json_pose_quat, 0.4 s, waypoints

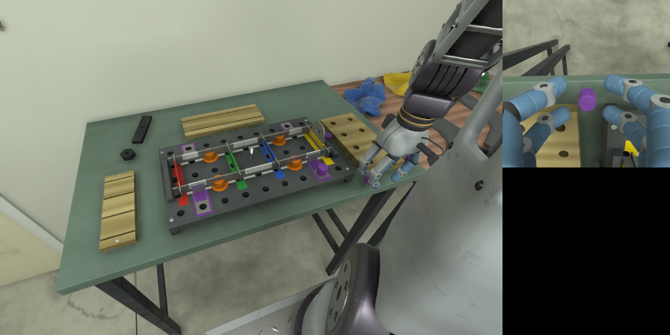R 541 -249 41, 0 0 -100, 1 100 0, 36, tips 18 -26 147, 18 26 147, -18 26 146, -18 -26 146. Camera 300 163 461, 64 -23 -73, -34 -94 0
{"arm": {"position": [0.541, -0.249, 0.041], "rotation": [0.001, 0.004, 1.000, 0.000], "gripper": 0.036, "thumb": [0.018, -0.026, 0.147], "index": [0.018, 0.026, 0.147], "middle": [-0.018, 0.026, 0.146], "ring": [-0.018, -0.026, 0.146]}}

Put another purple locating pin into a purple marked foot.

{"arm": {"position": [0.541, -0.248, 0.010], "gripper": 0.037, "thumb": [0.018, -0.027, 0.147]}}
